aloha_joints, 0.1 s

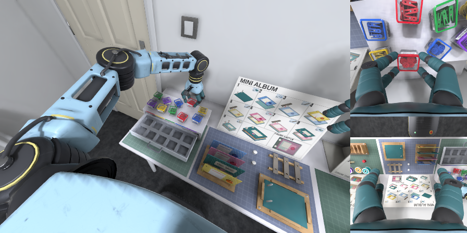R joints 157 52 -120 109 -46 103 142, 357 -221 1231, 0 0 -100, 0 100 0, 112, tips 19 -66 131, 19 66 131, -19 66 131, -19 -66 131. L joints 94 25 -107 64 100 -78 -59, 587 168 924, 0 0 -100, 12 99 0, 39, tips 19 27 130, 19 -28 131, -19 -28 131, -19 27 131. Torso joints 706. Base. Head 27 52. Camera 122 33 1399, 55 28 -79, 45 -89 0
[1.643, 0.436, -1.867, 1.117, 1.746, -1.360, -1.037, 0.35, 0.019, 0.027, 0.130, 0.019, -0.028, 0.131, -0.019, -0.028, 0.131, -0.019, 0.027, 0.131, 2.745, 0.902, -2.088, 1.898, -0.795, 1.804, 2.471, 1.00, 0.019, -0.066, 0.131, 0.019, 0.066, 0.131, -0.019, 0.066, 0.131, -0.019, -0.066, 0.131, 0.706, 0.000, 0.000, 0.000, 0.470, 0.908]

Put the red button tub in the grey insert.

[1.746, 0.676, -1.894, 1.414, 1.739, -1.384, -0.967, 0.22, 0.019, 0.015, 0.128, 0.019, -0.008, 0.126, -0.019, -0.009, 0.125, -0.019, 0.008, 0.125, 2.746, 0.900, -2.087, 1.897, -0.793, 1.804, 2.472, 1.00, 0.019, -0.066, 0.131, 0.019, 0.066, 0.131, -0.019, 0.066, 0.131, -0.019, -0.066, 0.131, 0.705, 0.000, 0.000, 0.000, 0.470, 0.907]
